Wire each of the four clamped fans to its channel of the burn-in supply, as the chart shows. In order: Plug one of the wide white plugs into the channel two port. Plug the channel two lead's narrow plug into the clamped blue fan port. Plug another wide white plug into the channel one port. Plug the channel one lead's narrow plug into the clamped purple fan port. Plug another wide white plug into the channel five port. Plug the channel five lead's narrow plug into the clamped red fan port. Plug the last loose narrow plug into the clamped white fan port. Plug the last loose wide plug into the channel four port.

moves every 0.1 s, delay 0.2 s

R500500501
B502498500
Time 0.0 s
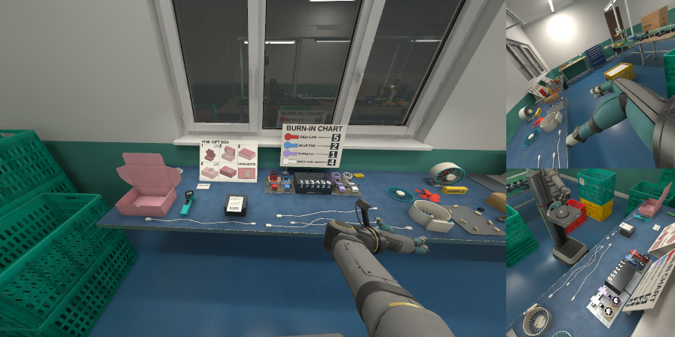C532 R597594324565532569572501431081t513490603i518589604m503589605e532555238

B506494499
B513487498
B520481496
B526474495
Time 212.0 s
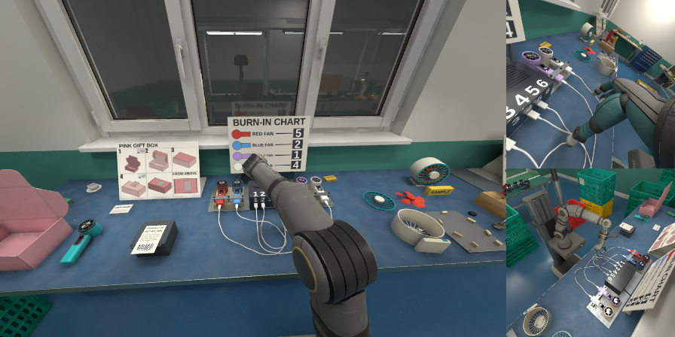C532 R534611373504596527600496498061t513490603i513589604m505537562e533561283

hold
hold
R500499500
hold
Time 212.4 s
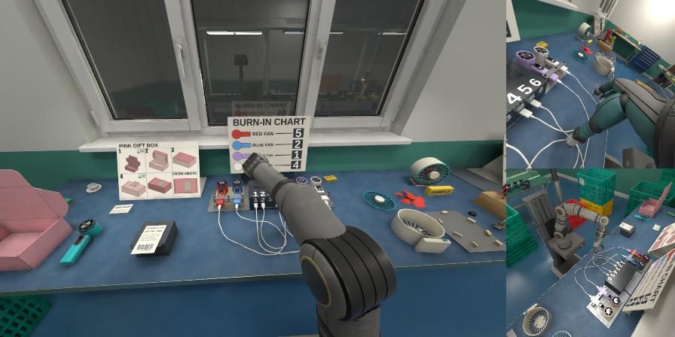C532 R535609370504596527600496498061t513490603i513589604m505537562e533560281

hold
hold
hold
hold
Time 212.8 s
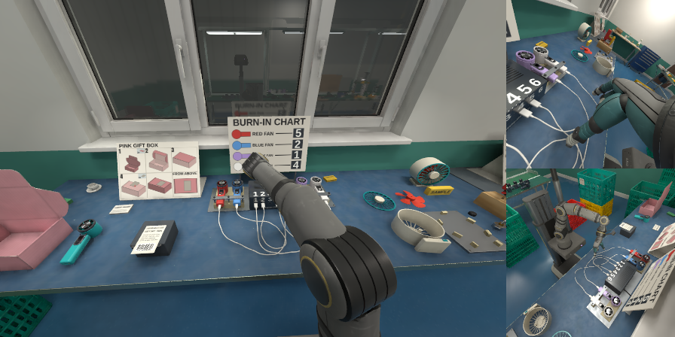C532 R534609369504596527600496498061t513490603i513589604m505537562e533560281

R501500500
hold
hold
hold
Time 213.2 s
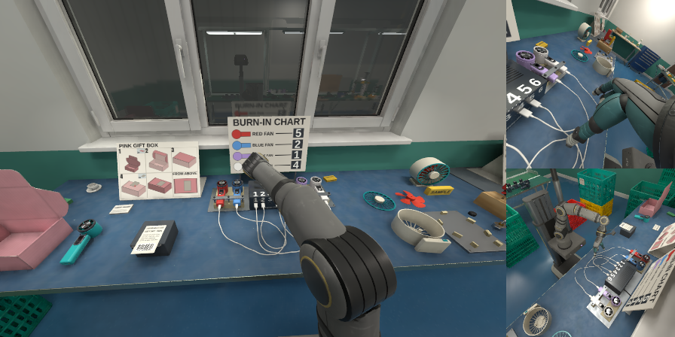C532 R534609369504596527600496498061t513490603i513589604m505537562e533560281

done
